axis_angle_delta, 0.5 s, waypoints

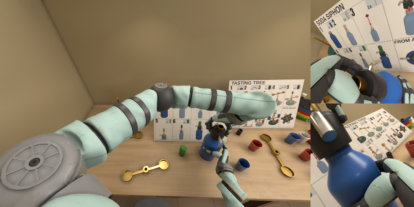R 497 15 95, 45 86 -24, 89 -46 1, 74, tips 15 -4 104, 19 84 104, 5 83 106. L 495 10 205, -6 -19 -98, -18 -96 20, 49, tips 15 -8 104, 19 -70 105, 3 -69 105. Base. Head 34 38. Camera 95 48 646, 61 44 -66, 56 -83 -4

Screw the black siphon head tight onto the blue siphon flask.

right position: 0.1 0.0 -0.4; rotation: 0.20 0.92 0.33 0.8; gripper: 5.9; thumb: 0.0 4.4 -0.6; index: -0.2 -3.1 0.1; middle: -0.2 -2.9 -0.4
left position: 0.1 -0.1 0.0; rotation: -0.02 -0.06 -1.00 14.3; gripper: 3.5; thumb: -0.2 -3.1 -0.7; index: -0.1 2.1 -0.4; middle: 0.1 1.1 -0.2
base: 0.0 0.0 0.0
